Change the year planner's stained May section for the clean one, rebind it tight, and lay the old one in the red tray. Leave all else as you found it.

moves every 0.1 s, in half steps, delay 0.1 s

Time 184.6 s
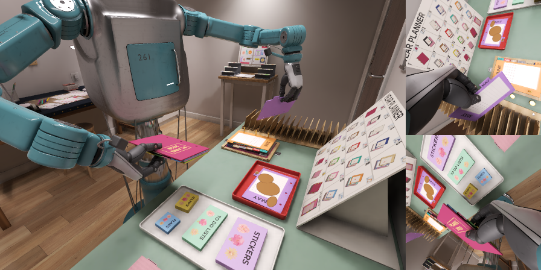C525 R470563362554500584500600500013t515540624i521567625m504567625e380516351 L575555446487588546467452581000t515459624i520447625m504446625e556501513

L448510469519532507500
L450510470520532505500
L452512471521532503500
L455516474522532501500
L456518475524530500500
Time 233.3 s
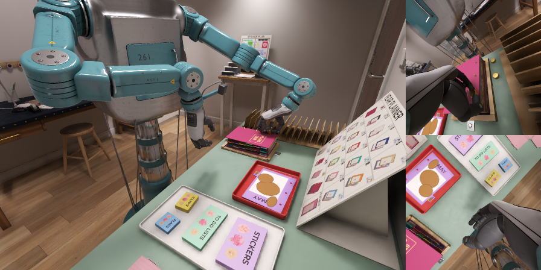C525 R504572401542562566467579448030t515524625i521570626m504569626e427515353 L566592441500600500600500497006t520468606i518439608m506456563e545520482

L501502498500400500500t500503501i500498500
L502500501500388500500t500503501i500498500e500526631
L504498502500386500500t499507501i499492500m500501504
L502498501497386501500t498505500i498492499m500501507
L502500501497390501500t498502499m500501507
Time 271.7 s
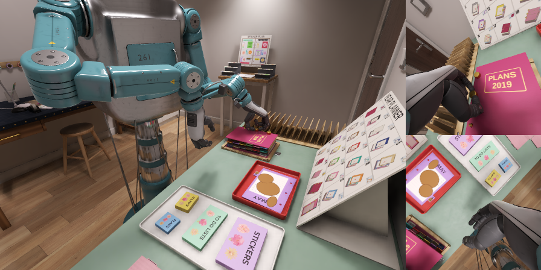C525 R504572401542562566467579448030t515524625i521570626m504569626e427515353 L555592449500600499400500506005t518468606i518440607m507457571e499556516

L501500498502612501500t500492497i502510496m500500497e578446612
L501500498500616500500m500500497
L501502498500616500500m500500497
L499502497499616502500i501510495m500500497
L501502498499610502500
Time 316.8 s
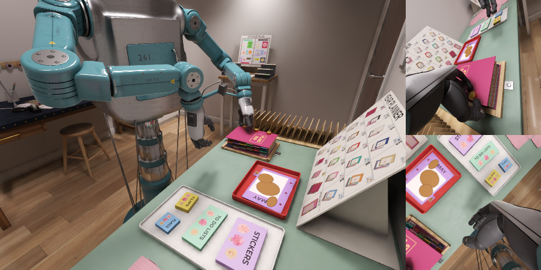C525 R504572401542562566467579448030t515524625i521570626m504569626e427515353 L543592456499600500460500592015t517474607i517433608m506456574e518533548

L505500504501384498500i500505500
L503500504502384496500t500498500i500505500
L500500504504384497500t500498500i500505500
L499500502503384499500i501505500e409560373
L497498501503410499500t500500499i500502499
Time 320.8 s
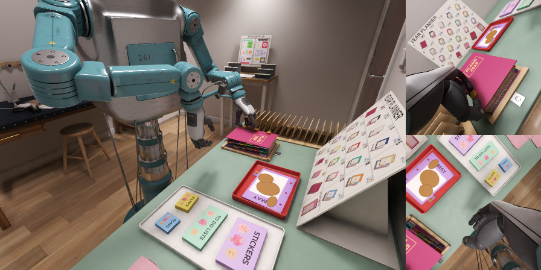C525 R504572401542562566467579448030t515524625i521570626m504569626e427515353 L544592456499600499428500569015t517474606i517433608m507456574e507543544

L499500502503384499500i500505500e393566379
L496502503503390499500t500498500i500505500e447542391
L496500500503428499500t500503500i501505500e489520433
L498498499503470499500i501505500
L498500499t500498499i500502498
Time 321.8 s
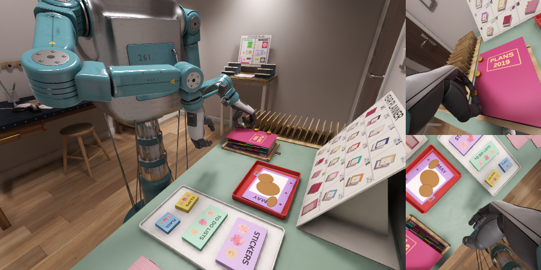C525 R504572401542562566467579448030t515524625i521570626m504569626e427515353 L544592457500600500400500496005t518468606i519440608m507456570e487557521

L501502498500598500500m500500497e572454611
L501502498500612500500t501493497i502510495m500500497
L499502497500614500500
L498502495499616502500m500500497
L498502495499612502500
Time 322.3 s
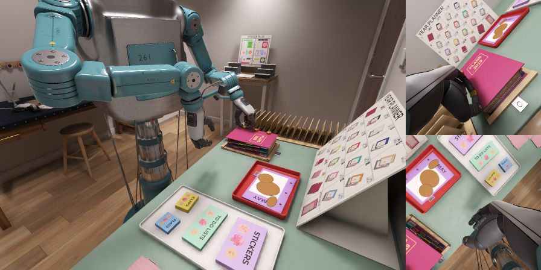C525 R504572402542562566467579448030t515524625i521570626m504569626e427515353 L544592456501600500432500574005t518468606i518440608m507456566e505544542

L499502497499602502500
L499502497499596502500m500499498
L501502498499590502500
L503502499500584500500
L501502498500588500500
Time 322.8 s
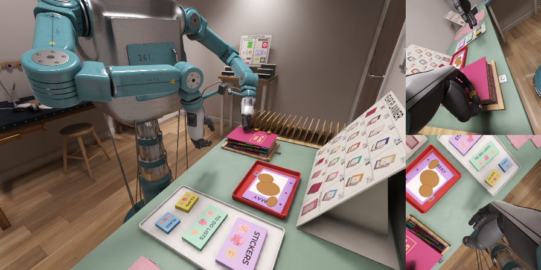C525 R504572401542562566467579448030t515524625i521570626m504569626e427515353 L544592456500600500523500597005t519468606i518440608m507455563e535520544

L500502496502600501500
L500500496501610503500
L497500496499614502500
L497500496500616500500
L497500496500616500500e526508397
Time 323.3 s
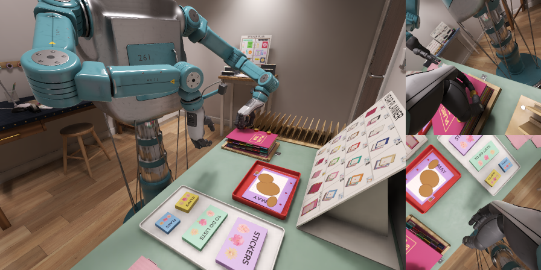C525 R504572401542562566467579448030t515524625i521570626m504569626e427515353 L544592456500600499593500536005t519468606i518440608m507455563e542526524

L497500496502602501500t499495498i501507497
L497500496503558499500t499499499i500502499
L498500495501504498500t500501500i500499500
L499502497501446498500t500502500i500499500
L501502498502406501500t500503501i500498500
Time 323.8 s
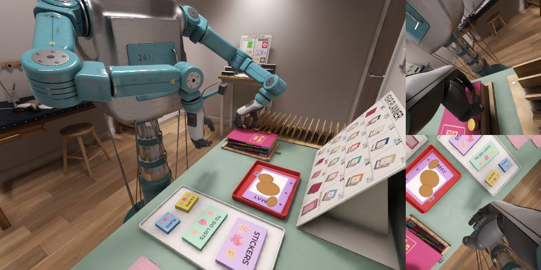C525 R504572401542562566467579448030t515524625i521570626m504569626e427515353 L544592455500600499600500500007t520469606i518439608m507455563e544526514

L502500501502390501500t500503501i500498500e482484591
L502500501500386500500t499507501i499492499m500501503
L502500501500386500500t498505500i499494499m500501507
L501500503500388500500t498502499m500502507
L499500502498398499500i500499500m500500506
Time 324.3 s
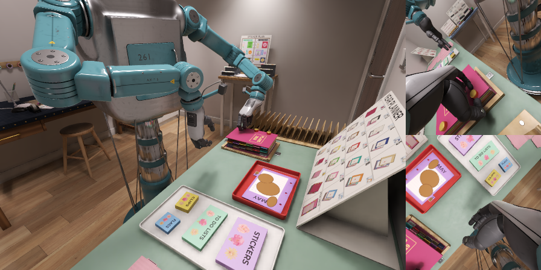C525 R504572401542562566467579448030t515524625i521570626m504569626e427515353 L544593456500600502545498589016t518476607i517432607m507457569e538520539

L498500499497406501500m499500505e460506552
L497498496497408501500e425554542
L498500499498402499500
L501500503499394497500t500495500i500505500e382596506
L503500504501388498500
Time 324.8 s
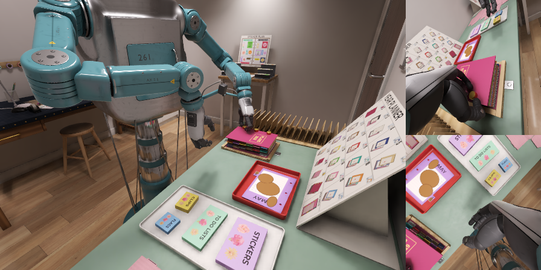C525 R504572401542562566467579448030t515524625i521570626m504569626e427515353 L544592455499600500460500592014t517474606i517433607m506457574e519533548

L504500506501384498500i500505500
L502500505502384496500t500498500i501505500
L498500504503384499500i501505500
L497500501503384499500t500498500i500505500e408562371
L496500500503410499500t500501500i500501500e452536400
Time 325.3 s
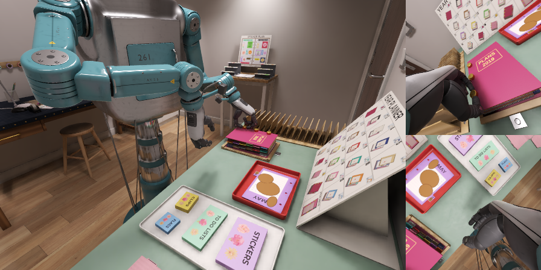C525 R504572401542562566467579448030t515524625i521570626m504569626e427515353 L544592457499600499401499512007t517470607i518440608m506457574e488556525

L496498498503454499500t500498498i500503498
L500500500503510499500t501494497i501506496m501500497
L502500501503566499500t501495498
L502500501500602500500t500495498i501506497m500500497e578448616
L502500501500614500500t500495498i501507497m500500497
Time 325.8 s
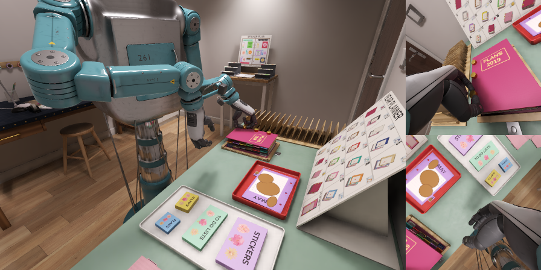C525 R504572401542562566467579448030t515524625i521570626m504569626e427515353 L544592456500600500405500533005t518468606i518440607m507457571e494553532

L501500498500616500500t500494497i502508496m500500497
L499500497500616500500m500500497
L499500497499612502500m500500497
L499500497499602502500i501508496m500500497
L501500498499594502500
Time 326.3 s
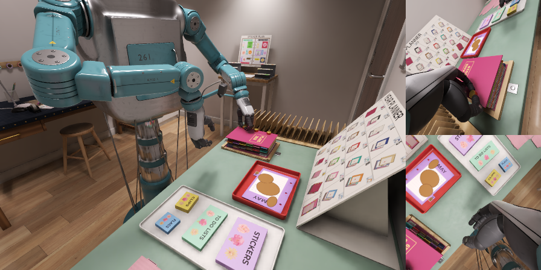C525 R504572402542562566467579448030t515524625i521570626m504569626e427515353 L544592456500600500469500595004t518468606i519440607m507457566e520532548

L503500499499588502500m500499498e565454471
L504500497500588500500
L502500496500594500500
L502500496500604500500t499494497m500499499
L500500496499612502500
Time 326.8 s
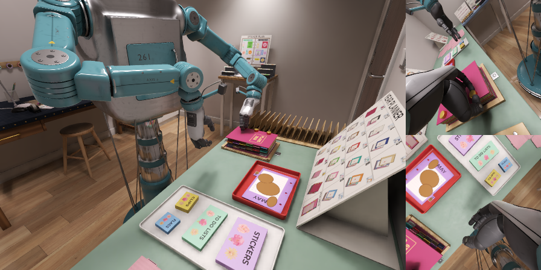C525 R504572402542562566467579448030t515524625i521570626m504569626e427515353 L544592456500600501558499581005t519467606i518440608m507456564e538523537

L498498495499616502500
L498498495497616501500
L498498495498616499500
L498498495500594500500t499497499i501505498e520498419
L498498495502548501500t500499500i500501500
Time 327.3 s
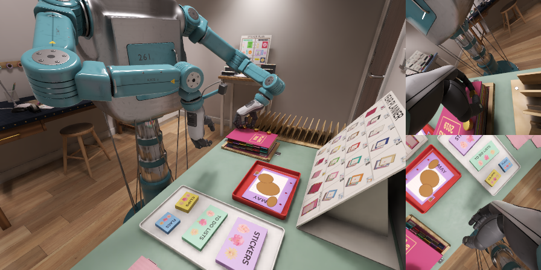C525 R504572401542562566467579448030t515524625i521570626m504569626e427515353 L544592456500600500600500497005t519468606i519440608m507455563e543527514

L500498496500492500500t500501500i500499500
L500500496500436500500t500502500i500498500
L502500496500402500500t500503499i500498499
L503500499500390500500t499503500i499497500
L502500501500386500500t498507501i499494500m500501504
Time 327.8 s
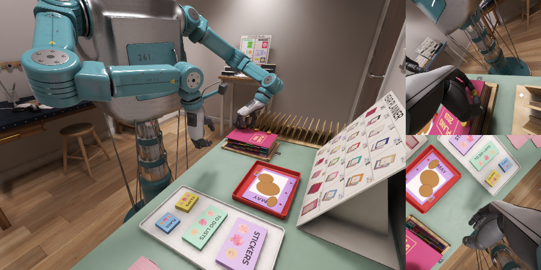C525 R504572401542562566467579448030t515524625i521570626m504569626e427515353 L544592455500600500587500550010t519471606i518437608m507455563e541526526

L501500503500386500500t498504500m500502507
L501500503498390499500m500502507
L500498500498398499500m500500506e473478562
L498498499497404501500m500499504e450516550
L496500498497404501500m500499503e416562538
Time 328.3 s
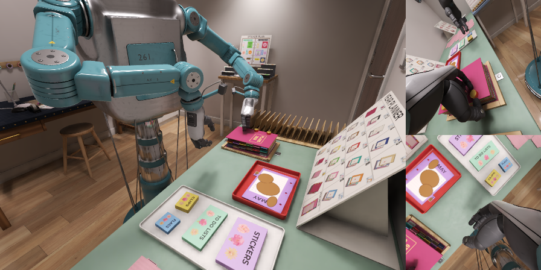C525 R504572401542562566467579448030t515524625i521570626m504569626e427515353 L544592456500600501516499599016t517475606i518432608m507457572e536521543

L499500502498400499500e391588520
L503500504501392498500
L505500504501388498500t500499500i500502500
L502500505501384498500t500495500i500505500
L500500504503384499500i500505500
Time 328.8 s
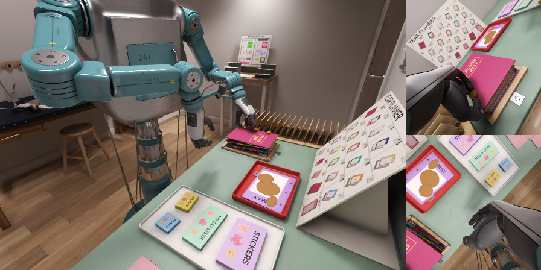C525 R504572401542562566467579448030t515524625i521570626m504569626e427515353 L544592456499600499422500563014t517474606i518434608m507456574e501547541

L498500504503384499500i500505500
L497500501503388499500t500498500i501505500e429548378
L494500499504424500500t500503500i501505500e476522420
L496500498503468499500t500502500i500501499
L498502499503492499500t500497499i500504498m500500499
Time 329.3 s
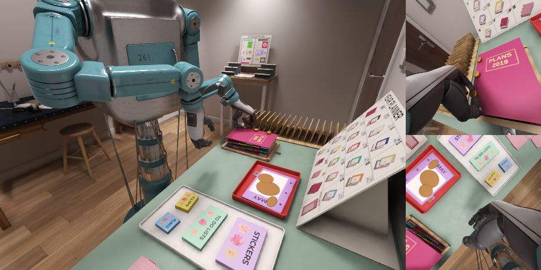C525 R504572401542562566467579448030t515524625i521570626m504569626e427515353 L544592457500600499400500492009t517472606i518440609m507456574e485557520

Lt501492498i501507496m500500497
Lt501492497i502508496
L498500499500504500500m500500497
L498500499500538500500t501492497i502510496m500500497
L501500498500582500500i501510495m500500497e557468595
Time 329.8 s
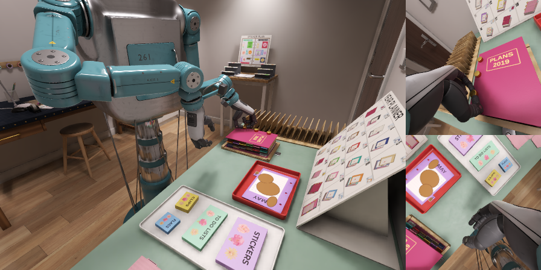C525 R504572401542562566467579448030t515524625i521570626m504569626e427515353 L544592457500600500400500501005t518468606i519440608m507456570e487557522

L501500498500608500500m500500497
L501500498500614500500m500500497
L502500496499616502500
L500502496499616502500m500500497
L500500496499610502500
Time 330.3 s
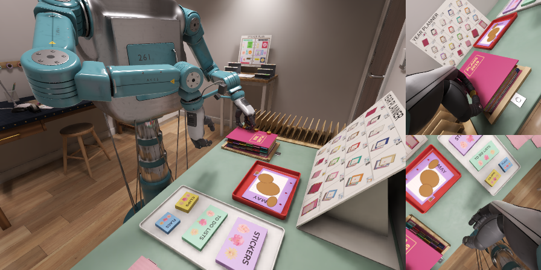C525 R504572402542562566467579448030t515524625i521570626m504569626e427515353 L544592456500600500441500580005t518468606i518440608m507456566e508542544

L499500497499602502500
L501500498500596500500t500493496m500499498
L503500499500590500500
L504500497500588500500
L502500496500598500500
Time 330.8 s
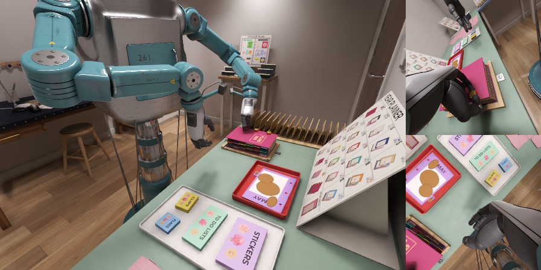C525 R504572401542562566467579448030t515524625i521570626m504569626e427515353 L544592456500600501533499594005t519468606i518440608m507455562e536521542

L500500496500608500500
L500500496500614500500
L498500495500616500500
L498500495500616500500
L497500496500610500500t499494498i502508496e523502405
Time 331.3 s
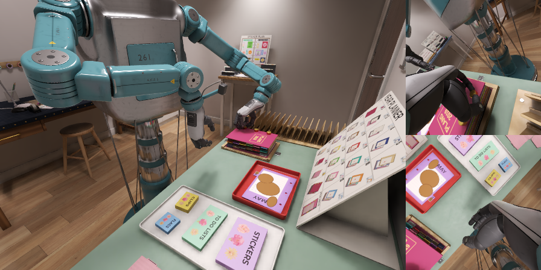C525 R504572402542562566467579448030t515524625i521570626m504569626e427515353 L544592456500600499598500522005t519468606i518440608m507455562e542527520

L500500496502572501500t500498499i501503499
L500500496502520501500t500501500i500499500
L499500497501460498500
L501500498501416498500t499502500i499499499
L503500499502394501500t499503500i499498500
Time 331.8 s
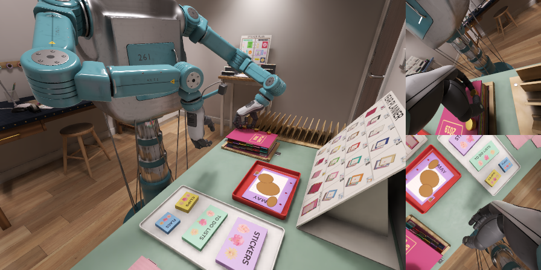C525 R504572401542562566467579448030t515524625i521570626m504569626e427515353 L544592455500600500598500521008t519469606i518439608m507455562e543526519

L502500501500386500500t499506501i499494500m500500501e480480594
L502500501500386500500t499507500i499493500m500501505
L503500504500386500500t499503500m500502507
L503500504498392499500m500502508
L500500500498402499500t499499500m500500506e463498555
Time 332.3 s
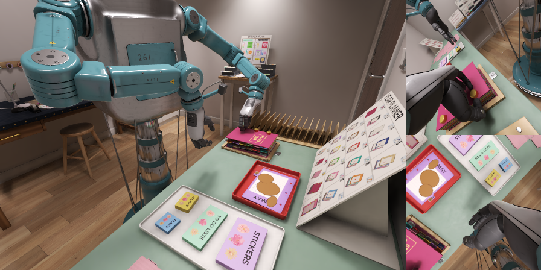C525 R504572401542562566467579448030t515524625i521570626m504569626e427515353 L544593456500600502541499591017t518476607i517432608m507457568e538521538

L495500496497406501500m500499504e429546542
L496500498498402499500e401578531
L503500504499396497500t500495500i500505500m500500502
L505500504501388498500i501505500
L505500504501384498500i501505500
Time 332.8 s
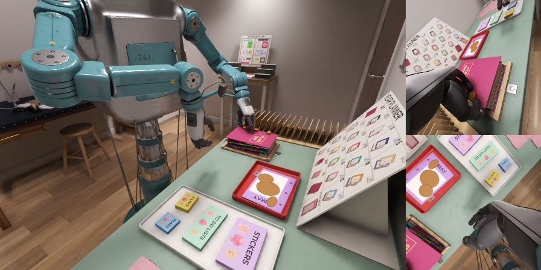C525 R504572402542562566467579448030t515524625i521570626m504569626e427515353 L544592456499600500446500584011t517472607i517435608m507457574e513538546

L502500505501384498500i501505500
L500500504503384499500t500498500i500505500
L498500504503384499500i500505500
L497500501503400499500t500500499i500501499e437542389
L497500501503444499500t501497498i501503498m500500498
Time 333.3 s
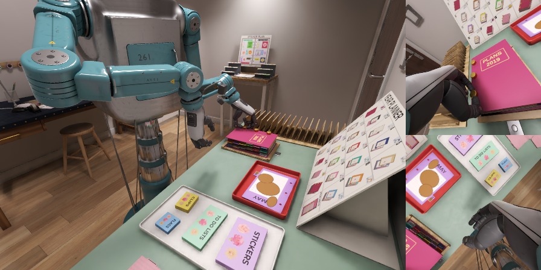C525 R504572401542562566467579448030t515524625i521570626m504569626e427515353 L544592456499600498400499500007t517470607i518440608m507457575e485557521

L500500500503498499500t501494497i501507496m500500497
L502502501503556499500t501493497i501508496m500500497
L502500501503596499500t500497499i501505498m500500497e571456608
L502500501500612500500m500500497
L503500499500616500500t499496498i501506497m500500497
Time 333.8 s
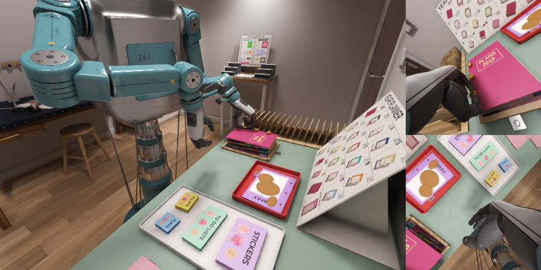C525 R504572401542562566467579448030t515524625i521570626m504569626e427515353 L544592456500600500412500548005t518468606i518440608m507456570e497550537

L501500498500616500500t499495497i501507496m500500497
L500500496499612502500i501508496m500500497
L502500496499602502500t500494497m500500497
L503500499499594502500m500500497
L503500499499590502500m500500497
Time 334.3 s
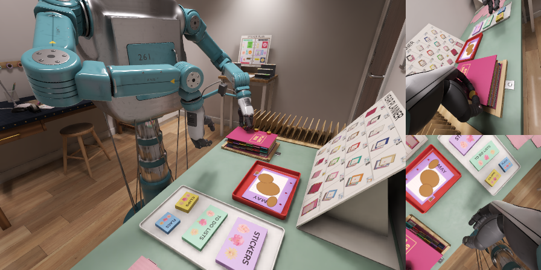C525 R504572402542562566467579448030t515524625i521570626m504569626e427515353 L544593456500600501491499600005t518468606i518440608m507456565e529524547

L505500498500588500500
L504500497500590500500m500499499e529510452
L502500496498602499500
L503500495497612501500
L501500494499616502500
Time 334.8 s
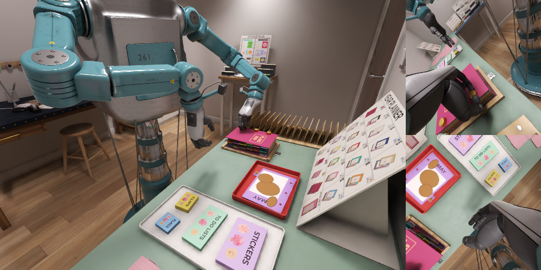C525 R504572402542562566467579448030t515524625i521570626m504569626e427515353 L544593456500600500563500577005t519468606i518440608m507456563e537524538

L500500496500616500500
L498500495500616500500
L498500495500602500500t499496498i501506497e524498412
L500498496500556500500t499499499i500501499
L501498494500502500500t500501500i500499500
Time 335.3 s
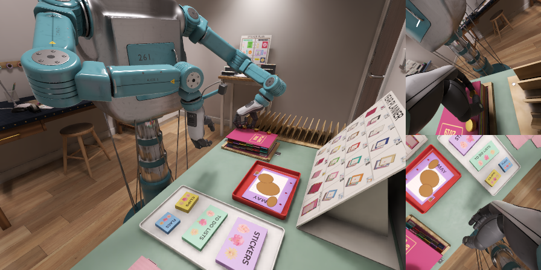C525 R504572401542562566467579448030t515524625i521570626m504569626e427515353 L544593456500600500600500492005t520468606i518440608m507455563e544527513

L501500494500446500500t500502500i500499500
L502500496500406500500t500503501i500498500
L503500499502390501500t499503500
L502500501500388500500t498507500i499493500m500501503
L502500501500386500500t498505500m500500506
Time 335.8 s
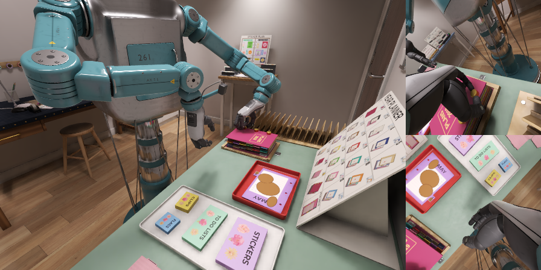C525 R504572401542562566467579448030t515524625i521570626m504569626e427515353 L544593455500600501577499564012t519473606i518436608m507456564e540525530

L503500504500388500500t499502500i499495500m500501507
L501500503498394499500i499497500m499500506
L498500499498400499500m499500505e450512554
L496500498497402501500e411562540
L500500500498398499500t499500500i500501500m500500502e386590522
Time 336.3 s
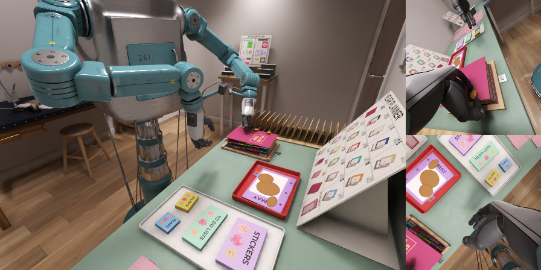C525 R504572401542562566467579448030t515524625i521570626m504569626e427515353 L544593455499600500493499600017t518475606i517430608m506456573e528526547

L503500504499394497500
L505500504501388498500t499499500
L502500505503384499500t501495500i501505500
L500500504504384497500t501495500
L499500502504384497500i501505500
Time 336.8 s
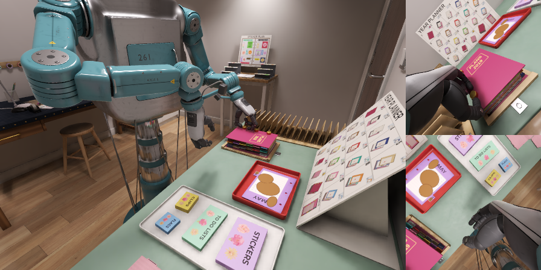C525 R504572401542562566467579448030t515524625i521570626m504569626e427515353 L544592456499600499412500547011t518471606i518435608m506456574e494551535

L497500501503386499500i500505500e435548383
L496500500503418499500t499503500i500505500e485522424
L498500499503464499500i500505500
Lt500500499i500501499
Lt501495499i501503498m500500499
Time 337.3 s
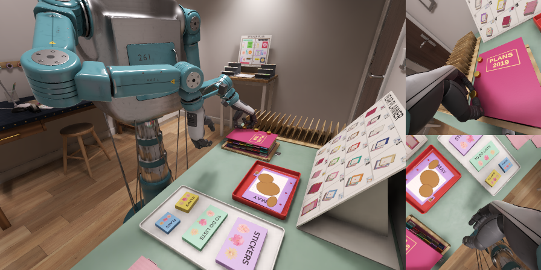C525 R504572401542562566467579448030t515524625i521570626m504569626e427515353 L544592456500600499400500492009t517473606i518440608m506457574e486557519

Lt501491497i501506496m500500497
Lt501491497i502508496
Lt501489495i502511494m500500497
Lt502484491i504517489m500500497
L500500500500516500500i503517489m500500497
